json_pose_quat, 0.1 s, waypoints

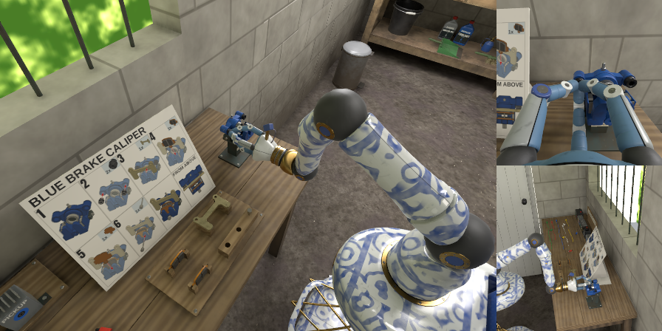R 662 -125 142, 100 -1 1, 0 -86 -51, 0, tips 0 -10 145, 6 3 144, -7 3 144. Base. Camera 299 450 786, 30 -58 -76, -85 -52 5
{"arm": {"position": [0.662, -0.125, 0.142], "rotation": [0.187, -0.678, 0.190, -0.685], "gripper": 0.000, "thumb": [0.000, -0.010, 0.145], "index": [0.006, 0.003, 0.144], "middle": [-0.007, 0.003, 0.144]}, "base": [0.000, 0.000, 0.000]}

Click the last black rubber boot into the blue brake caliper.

{"arm": {"position": [0.676, -0.126, 0.144], "rotation": [0.187, -0.682, 0.191, -0.680], "thumb": [0.000, -0.008, 0.144], "index": [0.003, 0.002, 0.143], "middle": [-0.004, 0.002, 0.143]}}
